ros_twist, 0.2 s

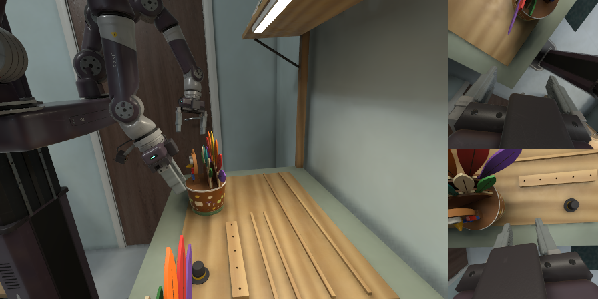R 361 -104 168, 40 7 -92, 13 -99 -2, 45. L 366 228 241, -12 -32 -94, -86 -43 25, 94. Base. Camera 473 -621 413, 2 96 -30, 100 -5 -6

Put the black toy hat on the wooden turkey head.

right_twist: {linear: {x: 0.055, y: -0.193, z: -0.116}, angular: {x: 0.01, y: 0.51, z: -0.42}}
right_gripper: {position: 0.045}
left_twist: {linear: {x: 0.000, y: 0.000, z: 0.000}, angular: {x: 0.00, y: 0.00, z: 0.00}}
left_gripper: {position: 0.094}
cmd_vel: {linear: {x: 0.000, y: 0.000}, angular: {z: 0.00}}
